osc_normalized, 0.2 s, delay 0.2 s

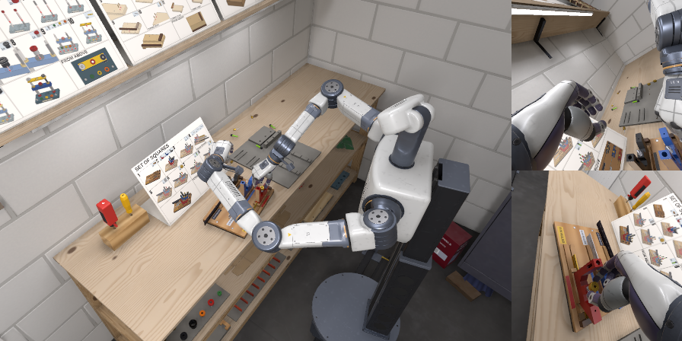R 547 -47 96, 0 -1 -100, 73 68 0, 9, tips 15 30 124, 15 64 125, 6 43 74, -10 40 65, -22 39 59. L 683 -20 264, 11 -57 -82, -14 80 -58, 18, tips 15 -31 124, 21 -64 125, 4 -63 125, -12 -64 122, -27 -66 110. Base. Camera 172 970 1253, 26 -67 -70, -93 -36 -1

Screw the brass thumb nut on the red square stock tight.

[-0.002, -0.006, 0.000, -0.007, -0.001, -0.535, 1.00, 0.007, 0.028, -0.008, 0.006, -0.029, -0.012, 0.001, -0.001, -0.023, 0.000, 0.000, -0.013, 0.005, 0.000, -0.013, 0.000, 0.000, 0.000, 0.000, 0.000, 0.000, 0.62, 0.000, 0.000, 0.000, 0.000, 0.000, 0.000, 0.000, 0.000, 0.000, 0.000, 0.000, 0.000, 0.000, 0.000, 0.000, 0.000, 0.000, 0.000]
